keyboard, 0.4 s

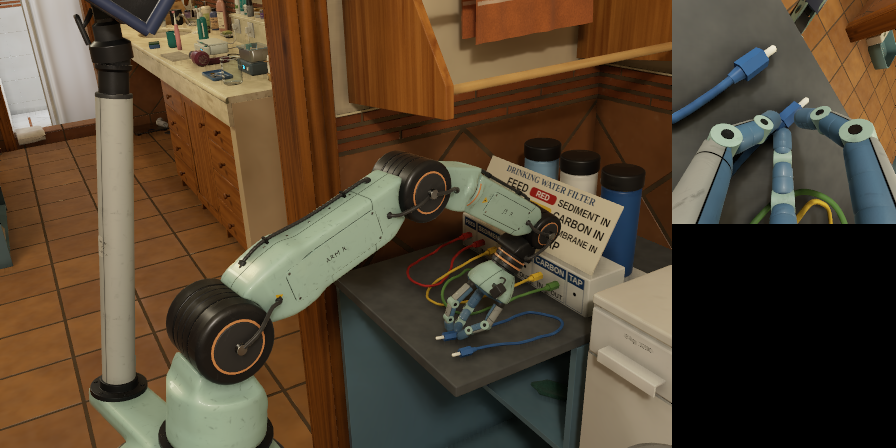R 188 746 1125, -62 76 -20, -63 -33 70, 12, tips 0 -12 150, 17 10 147, -10 4 149. Base. Camera 1487, -3 41 91, 100 7 0

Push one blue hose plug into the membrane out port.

> r11 x4 middle -5 23 5
